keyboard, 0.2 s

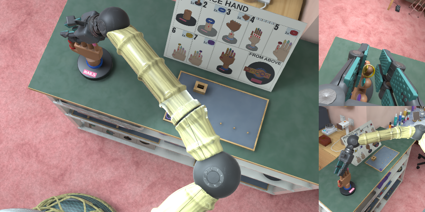R -274 1096 547, -66 71 24, 33 -2 94, 23. Camera 1343, 0 96 27, 100 0 0

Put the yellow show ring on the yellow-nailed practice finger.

> f19 x4
